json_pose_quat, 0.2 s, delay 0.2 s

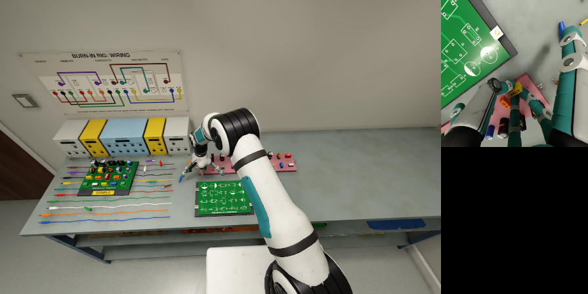R 617 254 54, 0 0 -100, 100 0 0, 9, tips 0 -11 147, 105 -34 135, 7 11 146, -7 11 146, -105 -34 136. Base. Camera 23 186 921, 66 -3 -75, -4 -100 0
{"arm": {"position": [0.617, 0.254, 0.054], "rotation": [0.002, 0.707, 0.708, -0.001], "gripper": 0.009, "thumb": [0.000, -0.011, 0.147], "index": [0.105, -0.034, 0.135], "middle": [0.007, 0.011, 0.146], "ring": [-0.007, 0.011, 0.146], "little": [-0.105, -0.034, 0.136]}, "base": [0.000, 0.000, 0.000]}

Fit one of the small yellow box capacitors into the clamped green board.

{"arm": {"position": [0.503, 0.249, 0.054], "rotation": [0.001, 0.707, 0.707, -0.002], "gripper": 0.000, "thumb": [0.000, 0.001, 0.139], "index": [0.095, -0.031, 0.142], "middle": [0.001, 0.002, 0.140], "ring": [-0.002, 0.002, 0.141], "little": [-0.094, -0.031, 0.143]}}
